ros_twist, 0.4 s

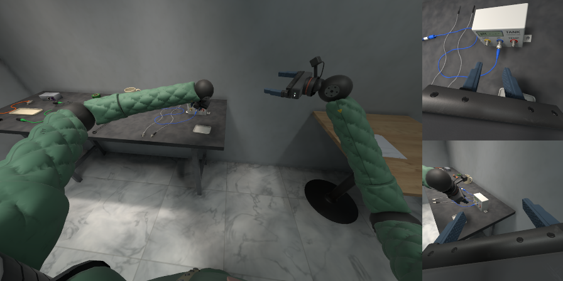R 789 -193 310, 63 77 -14, 76 -56 34, 110. L 881 181 122, 59 34 -74, -1 -90 -43, 40. Camera 146 8 528, 74 8 -67, 11 -99 0

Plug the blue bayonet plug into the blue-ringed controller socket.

finished: true
